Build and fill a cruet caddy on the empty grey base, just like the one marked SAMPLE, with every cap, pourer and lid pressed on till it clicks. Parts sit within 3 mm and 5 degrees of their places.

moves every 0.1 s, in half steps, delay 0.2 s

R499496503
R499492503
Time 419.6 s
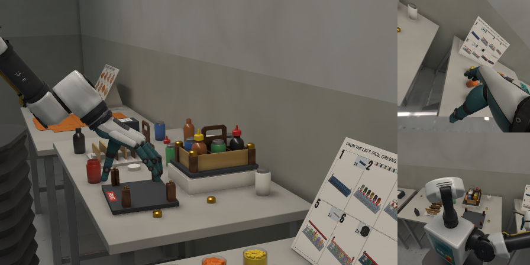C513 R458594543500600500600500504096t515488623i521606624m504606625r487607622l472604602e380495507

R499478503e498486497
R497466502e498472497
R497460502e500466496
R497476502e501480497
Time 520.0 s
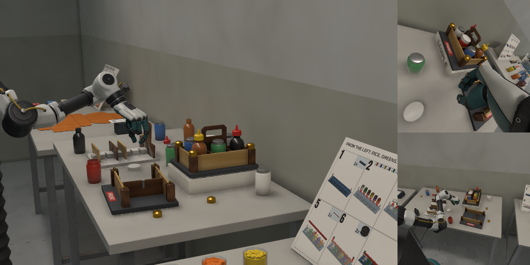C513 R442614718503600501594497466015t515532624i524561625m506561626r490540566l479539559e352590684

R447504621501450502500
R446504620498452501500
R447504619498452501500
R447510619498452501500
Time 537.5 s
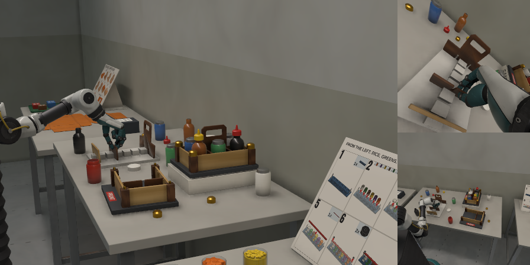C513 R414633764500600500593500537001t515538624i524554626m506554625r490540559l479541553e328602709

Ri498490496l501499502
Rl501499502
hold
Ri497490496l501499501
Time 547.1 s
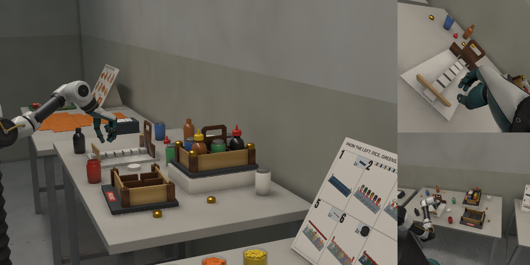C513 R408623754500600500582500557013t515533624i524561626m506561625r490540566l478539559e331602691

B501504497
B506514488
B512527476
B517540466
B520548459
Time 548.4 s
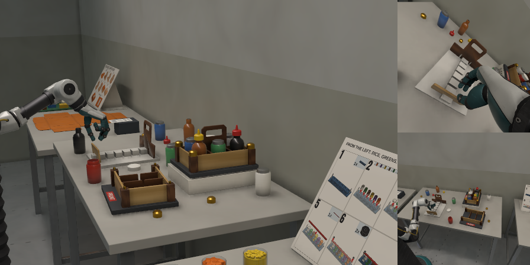C513 R398623762500600499592500538013t515533624i524561626m506561625r490540566l478539559e309601715

hold
hold
hold
hold
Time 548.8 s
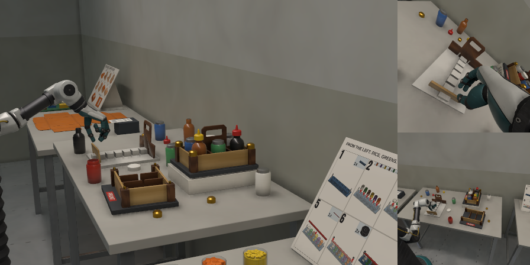C513 R398623759500600500592500538013t515533624i524561626m506561625r490540566l478539559e309602716

hold
hold
hold
R497518499
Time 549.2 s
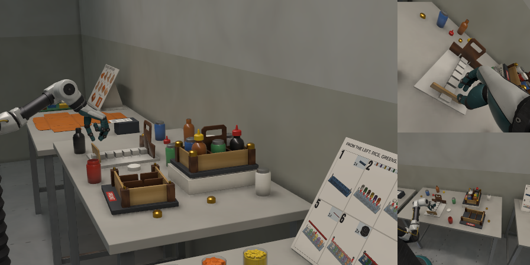C513 R398623760500600500592500538013t515533624i524561626m506561625r490540566l478539559e309602716

R499538498500502500500
R499544498
R500536500
R498520501
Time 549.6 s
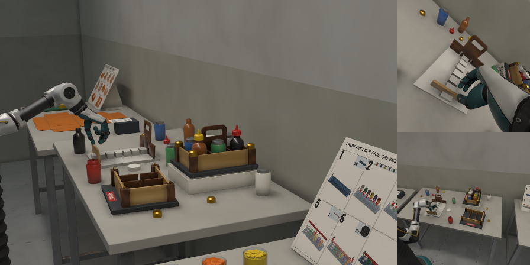C513 R398629760500600500593500538013t515533624i524561626m506561625r490540566l478539559e307602716

hold
hold
hold
Rt500504500i500494500m500495500
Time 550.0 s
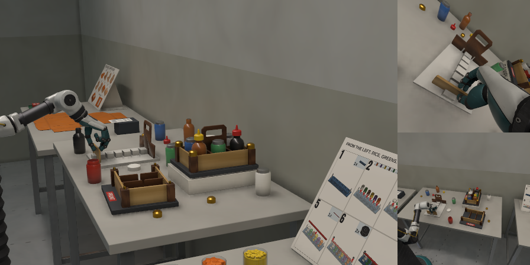C513 R398633759500600500593500538013t515533624i524561626m506561625r490540566l478539559e306603716

hold
Rt500504500i499494499m500495500
Rt500504500i499494499m500495500
Rt500499500i500497500m500495500
Rt500501500i500499500m500499500
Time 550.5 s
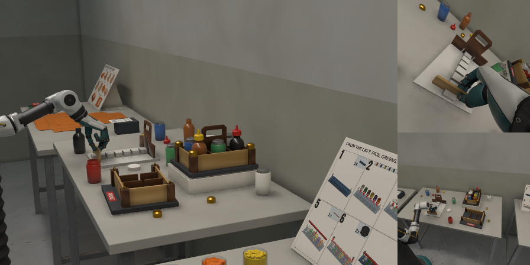C513 R398633759500600500593500538004t515537625i524555625m506555625r490540566l478539559e306603716

Rt501510496i499497498m500498498r500500499l501501499
Rt502520493i498494497m499495496r500500497l501501498
Rt503523491i498491496m499492495l501500497
Rt502520492i498490496m499491495r500500497l500500497
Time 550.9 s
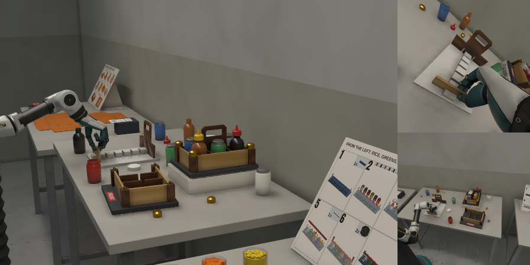C513 R398633759500600500593500538001t515538624i524554625m507554625r490540565l479539558e306603716

Rm499490495r500500497
Rl500500498
Rr500500497l501501498
hold
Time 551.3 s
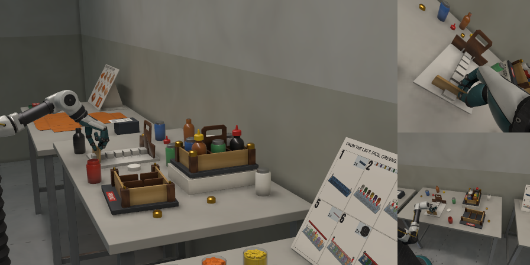C513 R398633759500600500593500538000t515539624i524554625m506554625r491540561l479539555e306603716

Rr500500497l500501498
Rl501499502
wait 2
Rl501499502
hold
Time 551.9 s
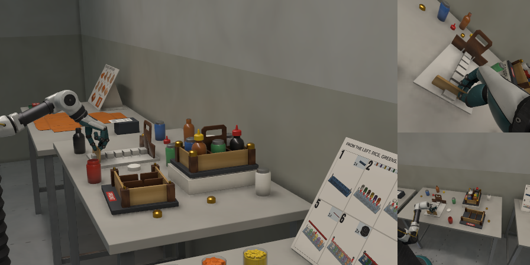C513 R398633760500600500593500538000t515539624i524554625m506554625r491540558l480538556e306603716

Rl501499502
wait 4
R498476501
R500452500
R505426492500506500500
R510414479500514500500
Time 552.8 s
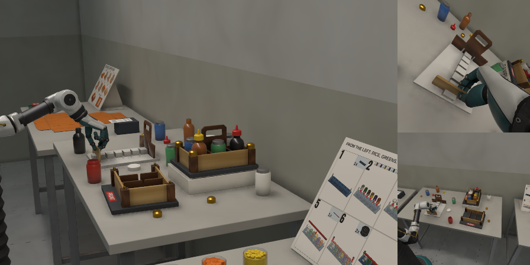C513 R398630759500600500593500538000t515539624i524554625m506554625r491540558l480538557e308602715

R527426445500534500500
R545450410500554500500
R555472392501566497500
R559484387501570497500
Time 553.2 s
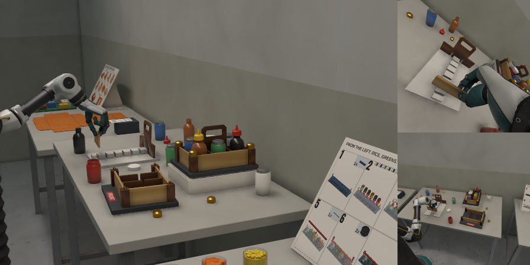C513 R403615751500600500598500520000t515539624i524554625m506554625r491540558l480538557e316597706

R559490387499570498500
R559488387499570498500
R558490390499568498500
R558490390498568497500
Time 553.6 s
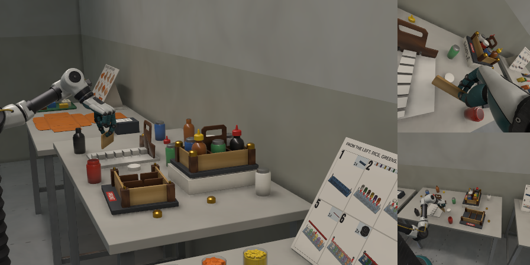C513 R415612726501600501595499470000t515539624i524554625m506554625r491540558l480538557e324588696

R557492388498570497500
R556492391496568498500
R551494401497562499500
R544496416497554499500
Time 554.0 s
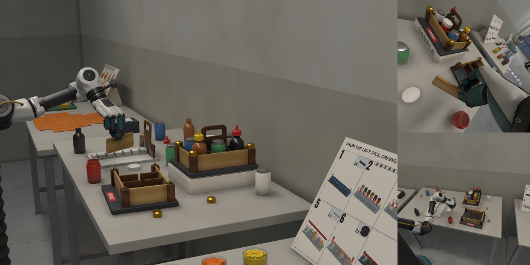C513 R428611702503600499568497427000t515539624i524554625m506554625r491540558l480538557e336581699

R537504427497548499500
R527518445497536499500
R516528466497522499500
R505518485499510498500
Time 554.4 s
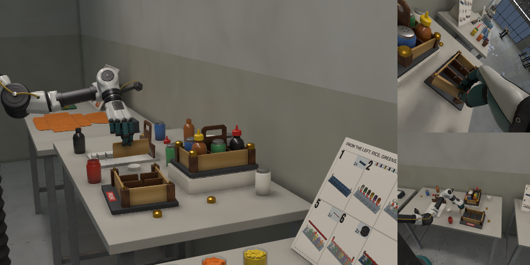C513 R438611684502600497536497407000t515539624i524554625m506554625r491540558l480538557e347573708

hold
R495498503
hold
hold
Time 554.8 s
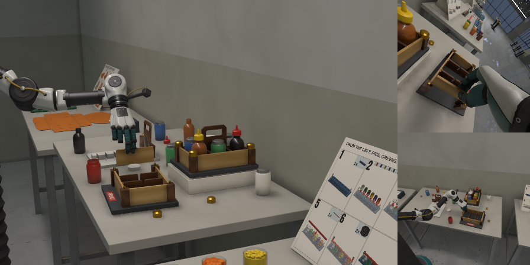C513 R440615680503600497529496404000t515539624i524554625m506554625r491540558l480538557e349572710

R495508503497500499500
R493518504496502500500
R493524504
R495522503
